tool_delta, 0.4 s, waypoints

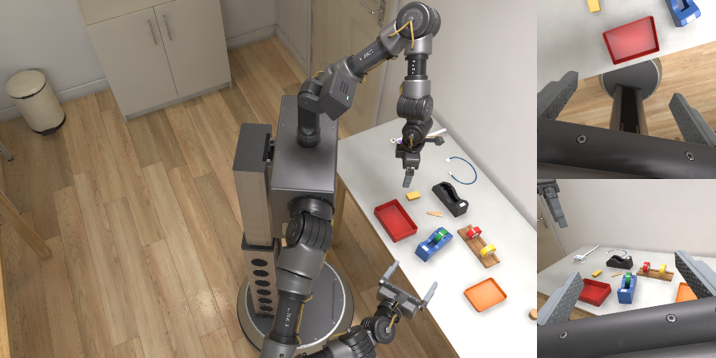R 353 1307 603, 63 7 78, 78 -10 -62, 110. L 387 1294 978, 0 100 0, -12 0 -99, 110. Base. Camera 2415, -4 80 59, 100 5 0

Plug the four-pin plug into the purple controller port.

R500500500 L500500500 B526501540
